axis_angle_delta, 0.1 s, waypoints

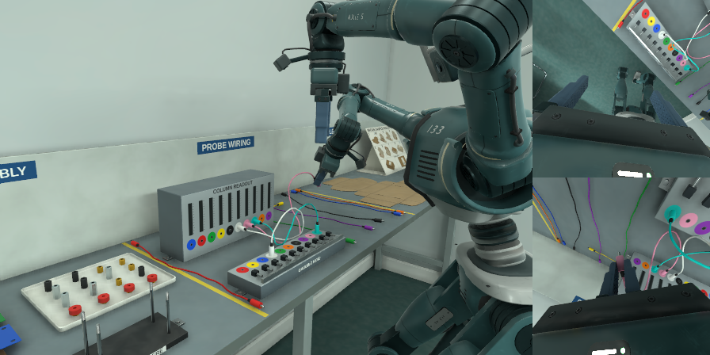R 389 -203 190, 38 -45 -81, 4 88 -47, 12. L 362 206 377, 0 0 -100, 0 -100 0, 110. Base. Camera 328 935 450, 19 -96 -22, -98 -20 1

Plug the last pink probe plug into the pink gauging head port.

right position: -0.2 6.1 1.0; rotation: 0.45 -0.75 -0.49 18.2; gripper: 0.0
left position: 0.0 0.0 0.0; rotation: -1.00 -0.02 -0.08 0.1
base: 0.0 0.0 0.0
